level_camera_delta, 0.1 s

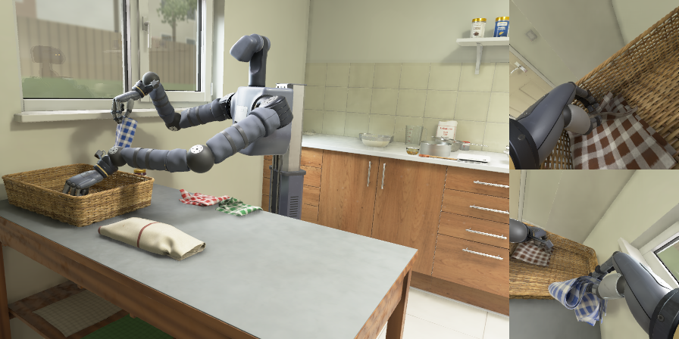R -547 152 1601, -13 98 -16, -79 -20 -57, 0, tips 14 37 126, 25 50 126, 6 53 126, -10 43 56, -22 42 51. L -605 413 1261, -28 96 -7, 66 25 71, 11, tips 15 -36 124, 23 -62 125, 6 -61 125, -10 -41 61, -22 -40 55. Base. Camera 463, 1 21 98, 100 -4 0

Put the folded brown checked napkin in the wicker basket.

R500500500t506545475i492478489m499481488r500500500l500500500 L500481500498499501501t500500500i500500500m500500500r500500502l500501501
